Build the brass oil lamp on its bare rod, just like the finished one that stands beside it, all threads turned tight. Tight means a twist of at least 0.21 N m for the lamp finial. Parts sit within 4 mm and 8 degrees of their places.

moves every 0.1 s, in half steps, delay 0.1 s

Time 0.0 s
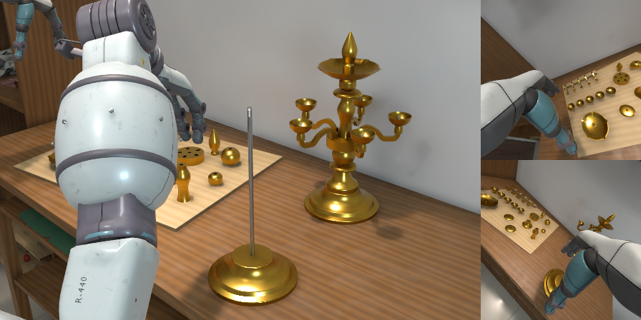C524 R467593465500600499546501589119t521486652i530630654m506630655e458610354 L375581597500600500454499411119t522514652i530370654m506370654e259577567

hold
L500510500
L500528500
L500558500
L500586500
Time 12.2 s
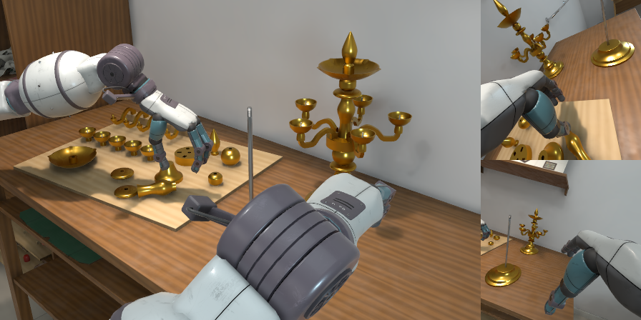C524 R524594389503586551564459565119t521486652i530630654m506630655e426631314 L462637544502600500401502512053t522479653i534406654m509406654e329612576

L484476504
L455464508
L422462511
L396456516e399448530
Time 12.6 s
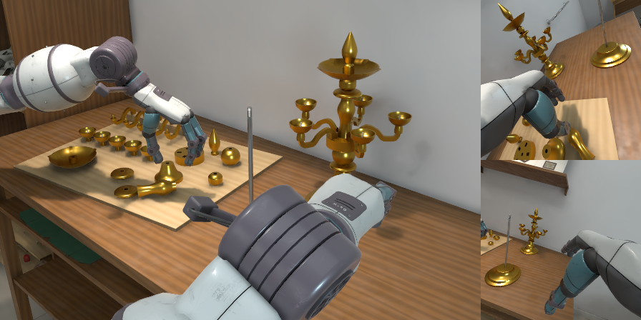C524 R524594389503586551564459565119t521486652i530630654m506630655e426631314 L457632545502600500401502512053t522479653i534406654m509406654e326610578

L391458516e392438529
L412484512499500501500
L440518507
L472538505
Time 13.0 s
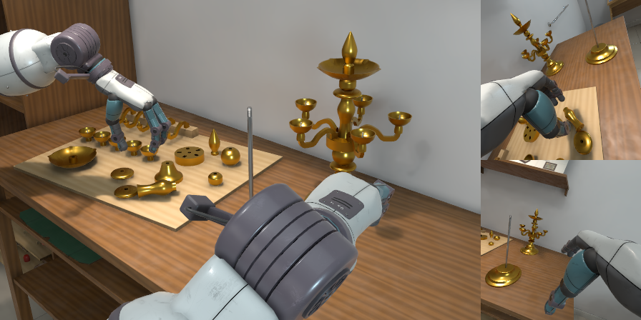C524 R524594389503586551564459565119t521486652i530630654m506630655e426631314 L437626548503600500401503512053t522479653i534406654m509406654e306600583

L490540501
L500528500
hold
hold
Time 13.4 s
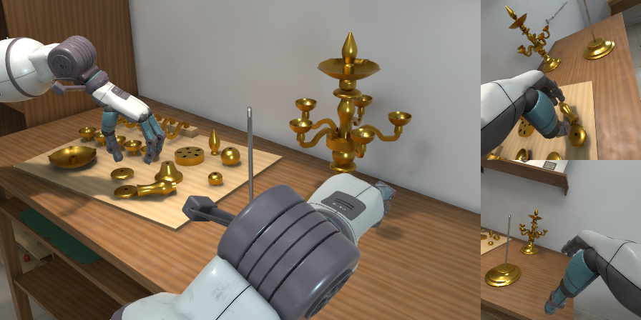C524 R524594389503586551564459565119t521486652i530630654m506630655e426631314 L435633548502600500401502512053t522479653i534406654m509406654e300600582

hold
L499508499t500497500i500503500m500503500
L496518498t500494500i500502500
L496528498t500499500i500501500m500501500
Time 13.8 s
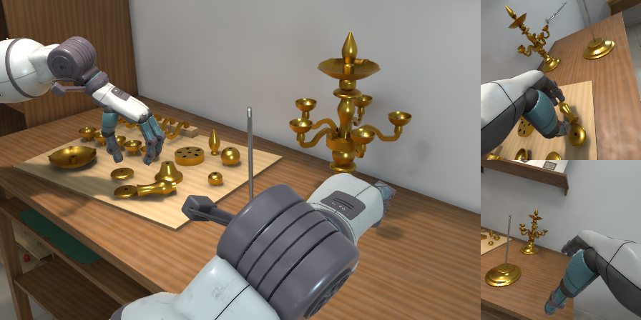C524 R524594389503586551564459565119t521486652i530630654m506630655e426631314 L435633548502600500401502512050t522478653i534407654m509407654e300600582

L497530500t500497500i500501500m500502500
L500528500t500501500m501500500
L500522500
L500512500m500499500
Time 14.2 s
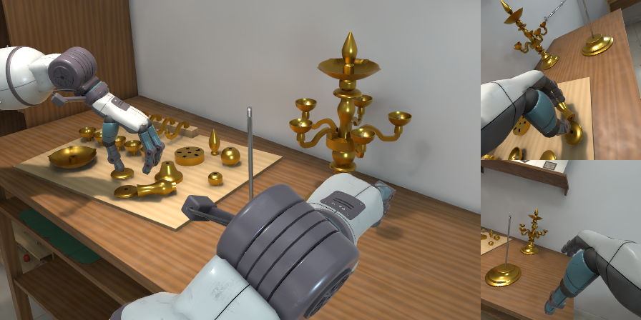C524 R524594389503586551564459565119t521486652i530630654m506630655e426631314 L434639548502600500401502512046t522475653i534408654m509409654e299601581

L500504500
hold
Lt500499500i500501500m500502500
Lt500495500i500504500m500505500
hold
Li500504500m500505500
